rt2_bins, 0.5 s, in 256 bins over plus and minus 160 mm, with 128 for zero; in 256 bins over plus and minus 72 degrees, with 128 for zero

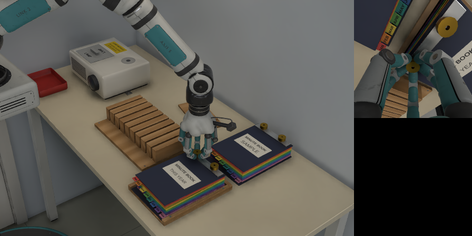R 507 -387 822, 0 0 -100, -91 42 0, 20, tips 0 -18 146, 16 -6 145, 11 14 146, -10 14 146, -17 -5 146. Base. Camera -312 -1234 1756, 54 62 -57, 76 -65 1

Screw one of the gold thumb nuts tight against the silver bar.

0 128 128 129 128 128 157 216 128 123 129 134 125 130 132 132 131 124 134 130 122 126 130 128 128 128
